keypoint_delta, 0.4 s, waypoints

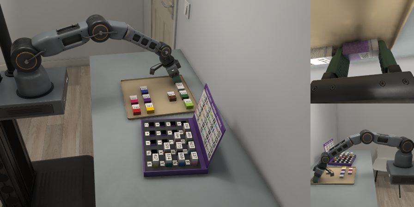R 124 780 1303, 42 90 9, -20 0 98, 56. Base. Camera 804, 1 59 81, 100 -2 0

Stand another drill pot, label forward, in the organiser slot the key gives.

R492472492499501505501501496 B500500500
